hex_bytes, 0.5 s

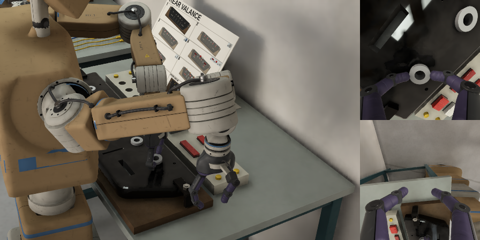R 110 874 1057, 0 100 0, -93 0 -36, 45, tips 0 -32 146, 0 30 146. L -34 980 1363, 5 98 19, 25 -20 95, 34, tips 0 26 130, 0 -25 130. Base. Camera 1031, 2 52 85, 100 -4 0

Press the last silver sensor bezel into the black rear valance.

804802801800800800A338008008008008008008017D182A86B804802D8E800800800800800800800800800
